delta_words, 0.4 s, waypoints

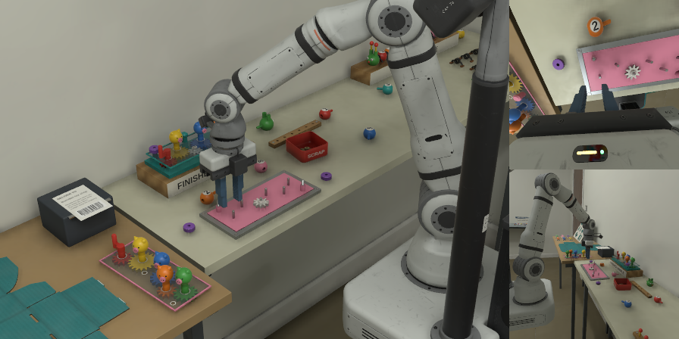R -73 871 1329, 0 100 0, 79 0 61, 28. Camera 945, -1 52 86, 100 3 0

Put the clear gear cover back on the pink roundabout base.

R left 117 up 7 near 117 ccw 9
